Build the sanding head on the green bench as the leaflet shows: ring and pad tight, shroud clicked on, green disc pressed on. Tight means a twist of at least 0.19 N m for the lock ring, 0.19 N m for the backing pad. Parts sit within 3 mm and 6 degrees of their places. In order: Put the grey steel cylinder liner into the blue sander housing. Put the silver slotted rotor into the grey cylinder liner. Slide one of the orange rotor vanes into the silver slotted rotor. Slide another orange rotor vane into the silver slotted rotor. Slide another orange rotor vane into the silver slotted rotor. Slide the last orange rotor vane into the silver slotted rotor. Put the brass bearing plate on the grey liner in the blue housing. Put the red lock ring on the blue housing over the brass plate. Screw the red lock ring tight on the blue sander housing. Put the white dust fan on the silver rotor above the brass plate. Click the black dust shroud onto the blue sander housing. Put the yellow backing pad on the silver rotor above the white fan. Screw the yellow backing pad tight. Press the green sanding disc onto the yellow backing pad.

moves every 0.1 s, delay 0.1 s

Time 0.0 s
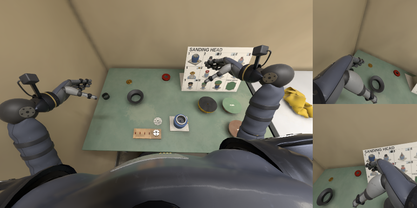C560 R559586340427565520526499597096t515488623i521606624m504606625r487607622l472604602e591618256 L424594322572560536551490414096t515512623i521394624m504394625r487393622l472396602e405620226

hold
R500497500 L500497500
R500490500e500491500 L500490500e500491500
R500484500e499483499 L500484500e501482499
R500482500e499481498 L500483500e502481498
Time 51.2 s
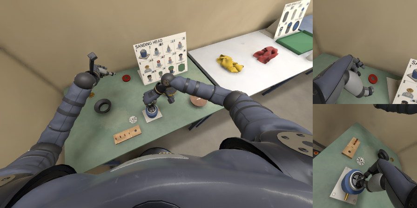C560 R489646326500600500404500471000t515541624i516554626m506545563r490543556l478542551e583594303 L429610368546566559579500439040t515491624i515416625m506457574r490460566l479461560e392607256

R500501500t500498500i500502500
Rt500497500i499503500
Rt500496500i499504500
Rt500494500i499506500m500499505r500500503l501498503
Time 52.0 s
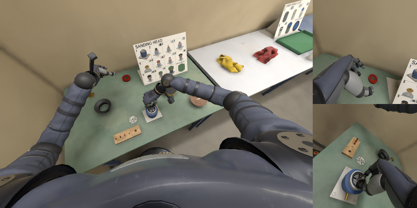C560 R489647326500600500404500471004t515533624i516561626m506543569r490541562l478540555e583595303 L429610368546566559579500439040t515491624i515416625m506457574r490460566l479461560e392607256

R500486500m500500502r500500502l500500502
R499474499m500500502r500500502
R496467496m500500502
R487479486500499500500m500500502r500500502l501500502e493493508
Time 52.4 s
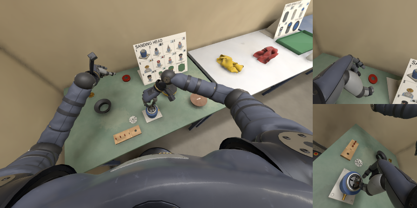C561 R489638326500600500404500471005t515533624i516562626m506543573r490541564l478540558e584593304 L429610368546566559579500439040t515491624i515416625m506457574r490460566l479461560e392607256

R475496475500498500500
R467508467500497500500r500499501
R464514464500497500500
R464516463500497500500
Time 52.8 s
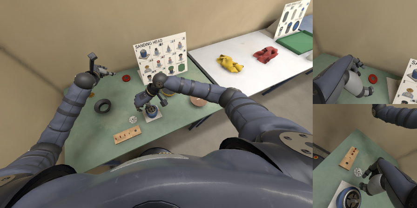C561 R477637314500600500405500468005t515533624i516562626m506543574r490541566l479540559e578593307 L429610368546566559579500439040t515491624i515416625m506457574r490460566l479461560e392607256

R464515463500498500500
R464515463500498500500
R464515464500497500500
R466514466
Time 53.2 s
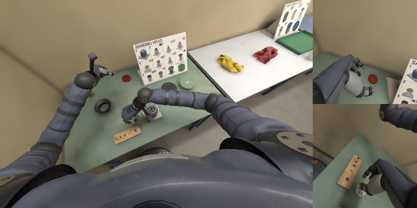C561 R461644299500600500407500464005t515533624i516562626m506543574r490540566l479540559e563600305 L429610368546566559579500439040t515491624i515416625m506457574r490460566l479461560e392607256

R470513469500498501500
R477513476
R485514484500499500500
R493514492
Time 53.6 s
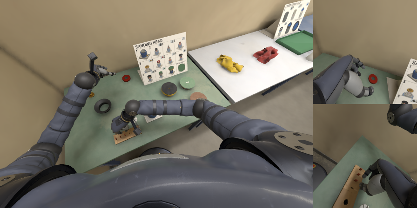C560 R449651287500600500408500462005t515533624i516562626m506543574r490540566l479540559e551605301 L429610368546566559579500439040t515491624i515416625m506457574r490460566l479461560e393607257

R499513497
R500507500
hold
R500500500
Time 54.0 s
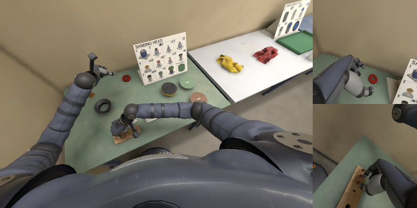C561 R448655285500600500408500462005t515533624i516562626m506543574r490540566l479540559e548607299 L429610368546566559579500439040t515491624i515416625m506457574r490460566l479461560e392607256

hold
R501501500
R501507500
R501513500
R500513500
R500510500
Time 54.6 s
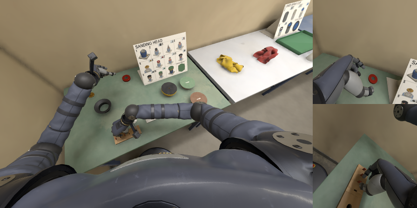C561 R448658285500600500408500462005t515533624i516562626m506543574r490540566l479540559e548608298 L429610368546566559579500439040t515491624i515416625m506457574r490460566l479461560e392607256

R500508500
R500506499
hold
hold
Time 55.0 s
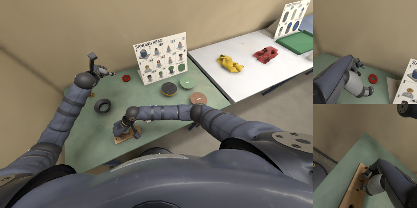C561 R448662285500600500408500462005t515533624i516562626m506543574r490540566l479540559e548609297 L429610368546566559579500439040t515491624i515416625m506457574r490460566l479461560e392607256

Rt500504500i500495500
Rt500505500i500494500
Ri500494500
Rt500505500i501493500
